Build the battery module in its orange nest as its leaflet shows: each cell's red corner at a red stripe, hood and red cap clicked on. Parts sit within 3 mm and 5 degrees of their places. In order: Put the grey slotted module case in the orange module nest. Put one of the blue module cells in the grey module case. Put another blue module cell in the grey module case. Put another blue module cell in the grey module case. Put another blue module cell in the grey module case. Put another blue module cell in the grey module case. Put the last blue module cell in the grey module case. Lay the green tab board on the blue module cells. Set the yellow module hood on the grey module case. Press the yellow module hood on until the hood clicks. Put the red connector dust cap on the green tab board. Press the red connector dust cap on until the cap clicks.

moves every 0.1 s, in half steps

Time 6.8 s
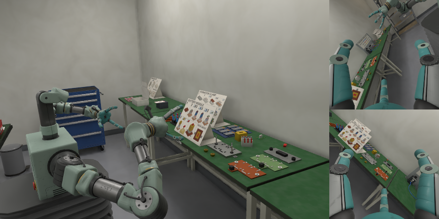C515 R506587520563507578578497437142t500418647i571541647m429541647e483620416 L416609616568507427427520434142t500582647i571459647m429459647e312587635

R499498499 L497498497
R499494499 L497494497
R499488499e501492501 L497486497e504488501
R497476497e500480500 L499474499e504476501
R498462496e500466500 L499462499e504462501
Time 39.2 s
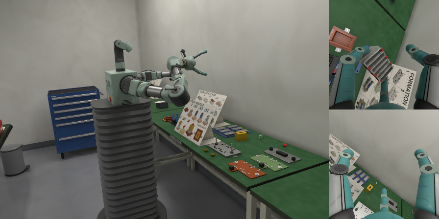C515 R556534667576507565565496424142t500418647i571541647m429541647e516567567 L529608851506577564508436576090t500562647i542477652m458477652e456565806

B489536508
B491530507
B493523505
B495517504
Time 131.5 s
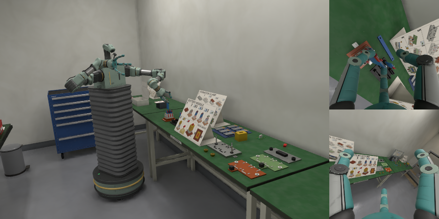C515 R422534749595507470470497405142t500418647i571541647m429541647e317567734 L501631847558577527570436531053t500540646i528483652m473484652e486571898

L500516500507504500500
L502526496514504502500
L505530489516502505500
L507530485520500507500
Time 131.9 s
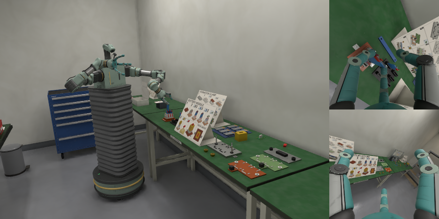C515 R422534749595507470470497405142t500418647i571541647m429541647e317567734 L502635846557575532572435525053t500540646i528483652m473484652e485574895

L507530482522500509500
L505524486519500509500
L503518490512500506500
L500510497507500502500
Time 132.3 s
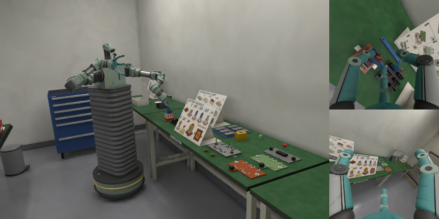C515 R422534749595507470470497405142t500418647i571541647m429541647e317567734 L503639844554574539575436519053t500540646i528483652m473484652e483576888

hold
hold
hold
hold
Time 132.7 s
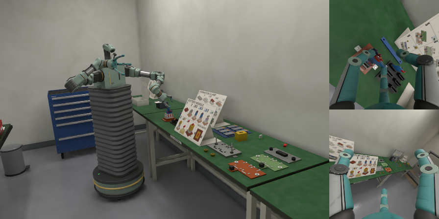C515 R422534749595507470470497405142t500418647i571541647m429541647e317567734 L503640844554574540575436518053t500540646i528483652m473484652e483577887

L500500503
L500502503
L500506503
L500508500
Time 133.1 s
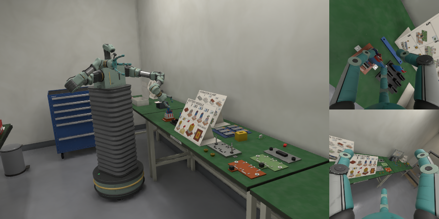C515 R422534749595507470470497405142t500418647i571541647m429541647e317567734 L503641844554574540575436518053t500540646i528483652m473484652e483578887

L502506496
L504502492497500500500
L502498496493500498500
L498498504489500495500
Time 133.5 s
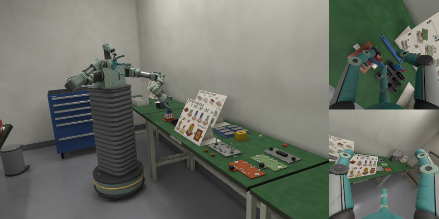C515 R422534749595507470470497405142t500418647i571541647m429541647e317567734 L504642842554574539574436519053t500540646i528484652m474483652e482579887

L493502518481500491500
L489504525475500489500
L487508529475500489500
L487508527480500493500
